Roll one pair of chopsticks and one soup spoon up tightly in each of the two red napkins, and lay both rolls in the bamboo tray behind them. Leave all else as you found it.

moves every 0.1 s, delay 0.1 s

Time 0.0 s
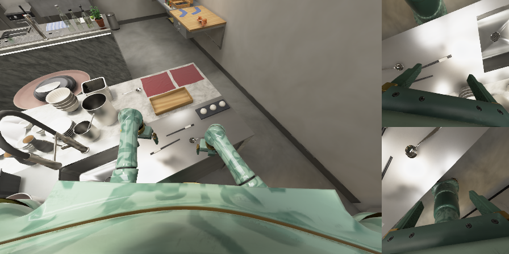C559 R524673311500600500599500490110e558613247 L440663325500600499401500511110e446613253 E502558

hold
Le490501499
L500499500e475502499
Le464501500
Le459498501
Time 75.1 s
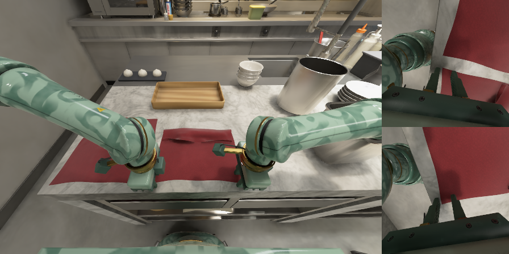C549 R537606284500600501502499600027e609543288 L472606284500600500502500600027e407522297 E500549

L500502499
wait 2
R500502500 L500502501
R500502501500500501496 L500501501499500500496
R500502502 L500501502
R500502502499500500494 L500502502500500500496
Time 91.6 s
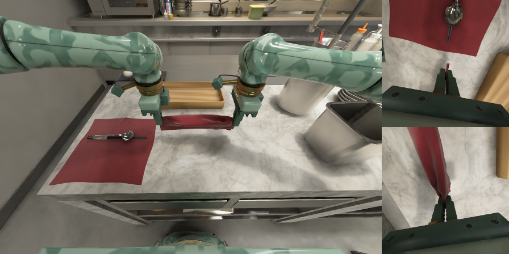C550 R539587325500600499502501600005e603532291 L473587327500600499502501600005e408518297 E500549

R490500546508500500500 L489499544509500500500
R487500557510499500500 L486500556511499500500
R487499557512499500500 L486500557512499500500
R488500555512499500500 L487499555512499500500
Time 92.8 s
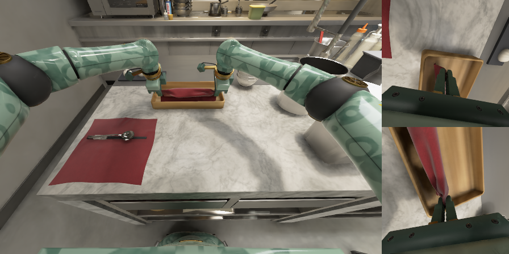C550 R530594381500593536500464593005e575545303 L465594381500593537501463593005e420533303 E500549

R501511521506500500500 L500510521506500500500
R501510520506500500500 L500510519505500500500
R500510520505500500500 L499510519505499500500
R500511520505500500500 L499510520505499500500
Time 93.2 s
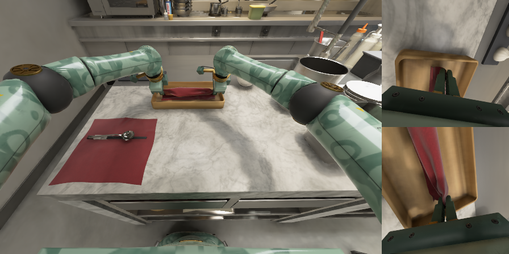C550 R530599391500590543500457590005e568548304 L465599390500590544501456590005e426539305 E500549

R500510519505501500500 L499509519504500500500
R501505512 L500505512503500500500
R501501504
hold
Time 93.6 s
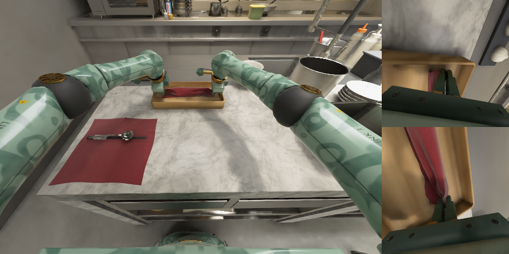C550 R530603397500588547500453588005e559550304 L465603397500588548500452588005e433544306 E500549

hold
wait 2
R501499501500500500510 L499499501500500500510
R501498502500500500513 L499498502500500500513
R500499502 L500498503
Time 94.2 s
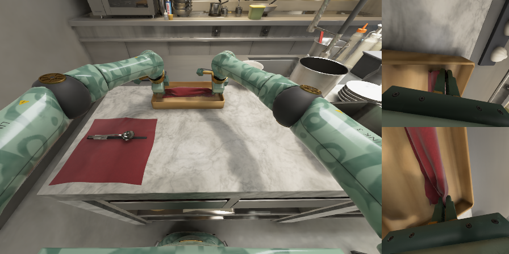C549 R530602397500588548500452588018e559549304 L465602397500588548500452588018e434544306 E500549

R499498502 L501497502
R499490497 L501489496
R499480490 L500480490
R500473485 L500475486e480478498
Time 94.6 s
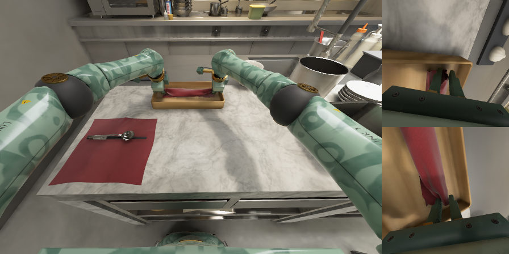C550 R530601397500588547500453588018e559549304 L465601397500588548500452588018e433543306 E500549

R498474482499500500500 L498477483499500500500e480479497
R488480475495500500500 L489482475494500500500
R478486466490500500500e502487501 L479487467489501500500
R470489459486500500500e494487501 L472490462486501500500
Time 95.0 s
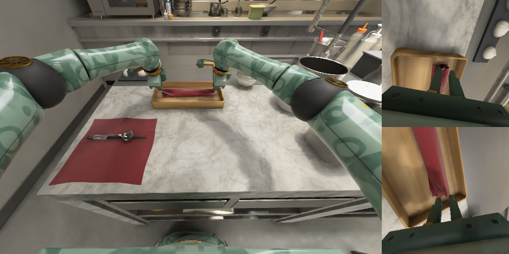C550 R527590388500590544501456590018e568544304 L461591388500590544500456590018e419533303 E500549

R467491456484500500500e487488501 L469491459485501500500
R466492455484501500500 L469492458484501500500
R466492455484501500500 L469493458484501500500
R464496457485501500500 L467496462484501500500
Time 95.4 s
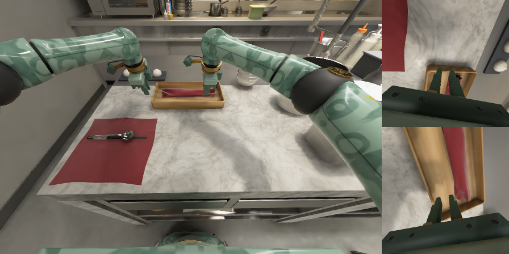C550 R514587370501597524502476597018e563539305 L449587372500597524502476597018e406529298 E500549

R462500462487502501509 L464500467486502500509
R457507470489503501500 L459507476489503500500
R453513475491504500500 L455513484491505501500
R452516478493505500500 L452517488492505501500
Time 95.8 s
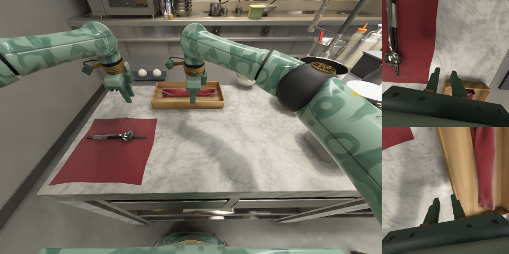C549 R497588356500600507505493600027e549539304 L433588360500600508505492600027e395530292 E500549

R456516480494505500500 L456517490493505500500e486508491
R472510487 L472510494496503500500
R490503494499501501500 L490503497
R500499499500500501500
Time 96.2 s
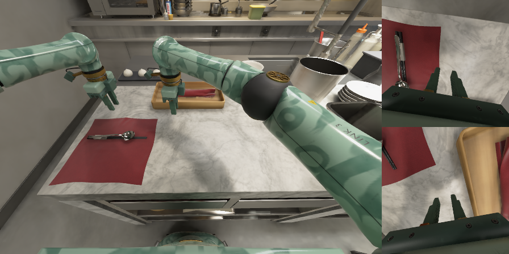C550 R483594350501600500511499599027e537541301 L419594357501600500511500599027e392533290 E500549

hold
hold
hold
hold
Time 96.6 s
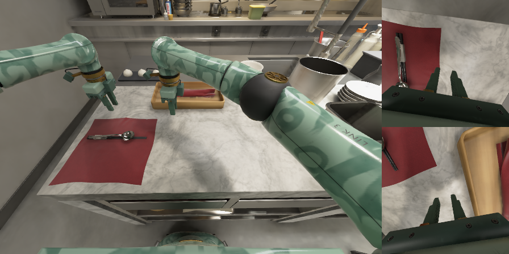C550 R482594350500600500511500599027e537541301 L418594357500600500511500599027e391533290 E500549

R502500500
L501498500
hold
hold
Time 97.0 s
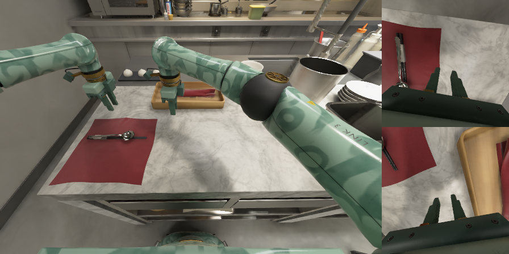C550 R483594350500600500511500599027e537541301 L418594357500600500511500599027e392532290 E500549

hold
B500503505
B501513517
B501522530
